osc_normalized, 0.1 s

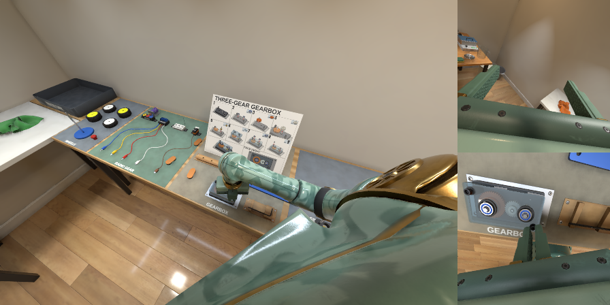R 331 -193 61, -1 1 -100, -54 -84 -1, 7. L 221 635 610, 32 95 -7, 91 -28 29, 110. Base. Head -31 48. Camera 106 -41 639, 57 -34 -75, -52 -85 0

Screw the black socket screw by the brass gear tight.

[0.000, 0.000, 0.000, 0.000, 0.000, -0.194, 1.00, 0.000, 0.000, 0.000, 0.000, 0.000, 0.000, -1.00, 0.000, 0.000, 0.000, 0.000, 0.000]
